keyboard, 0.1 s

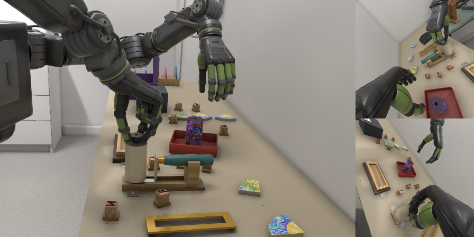R -69 241 643, -1 100 1, 79 0 62, 18, tips 14 29 124, 24 61 125, 6 64 126, -10 43 56, -22 42 51. L 88 191 846, -1 100 0, -26 0 96, 64, tips 15 -7 124, 21 -86 126, 4 -86 125, -13 -87 121, -28 -89 109. Base. Camera 358, 2 30 95, 100 -6 0

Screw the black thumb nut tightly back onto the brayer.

R> r1 e6 x15 L> x1
